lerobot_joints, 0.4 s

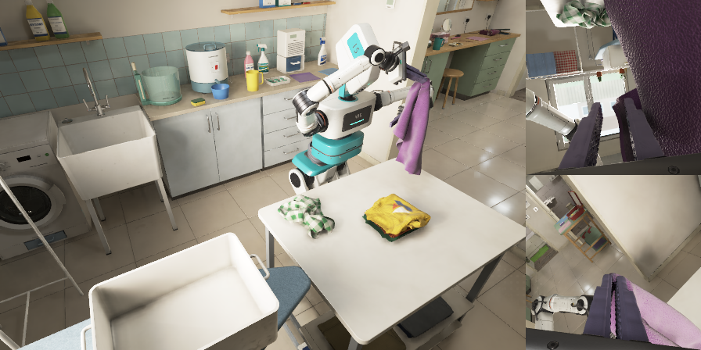R joints 143 37 -88 89 -41 56 43, 407 29 549, 33 84 -42, 55 -54 -64, 6. L joints 116 70 -102 132 -11 26 -65, 350 20 321, 9 -99 -14, 100 10 0, 31. Torso joints 261. Base. Camera 1058 -1193 952, -68 45 -57, 57 82 -3
{"right_j1.pos": 142.6, "right_j2.pos": 37.1, "right_j3.pos": -88.1, "right_j4.pos": 89.0, "right_j5.pos": -40.9, "right_j6.pos": 55.6, "right_j7.pos": 42.7, "right_grip.pos": 5, "left_j1.pos": 115.5, "left_j2.pos": 70.4, "left_j3.pos": -102.1, "left_j4.pos": 131.7, "left_j5.pos": -11.3, "left_j6.pos": 26.1, "left_j7.pos": -65.1, "left_grip.pos": 24, "t1.pos": 261.3, "forward.pos": 0.0, "left.pos": 0.0, "turn_left.pos": 0.0}

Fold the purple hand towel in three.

{"right_j1.pos": 142.6, "right_j2.pos": 37.1, "right_j3.pos": -88.1, "right_j4.pos": 89.0, "right_j5.pos": -40.9, "right_j6.pos": 55.5, "right_j7.pos": 42.7, "right_grip.pos": 6, "left_j1.pos": 115.5, "left_j2.pos": 70.4, "left_j3.pos": -102.1, "left_j4.pos": 131.7, "left_j5.pos": -11.4, "left_j6.pos": 26.1, "left_j7.pos": -65.1, "left_grip.pos": 0, "t1.pos": 261.4, "forward.pos": 0.0, "left.pos": 0.0, "turn_left.pos": 0.0}
